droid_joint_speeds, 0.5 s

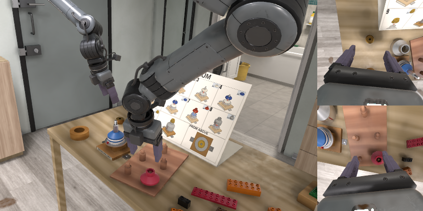R joints 54 50 -114 115 -25 -49 -73, 300 -185 97, 27 11 -96, 36 -93 0, 70. L joints 67 40 -112 104 -41 -39 -51, 426 168 132, 32 -7 -94, -20 -98 0, 84. Torso joints 605. Base. Camera -156 -654 537, 67 63 -40, 70 -71 6

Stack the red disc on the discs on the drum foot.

[-0.07, 0.08, -0.02, -0.05, 0.15, 0.00, 0.05, 0.26, 0.00, 0.00, 0.00, 0.00, 0.00, 0.00, 0.00, 0.11, 0.000, 0.000, 0.000, 0.000]
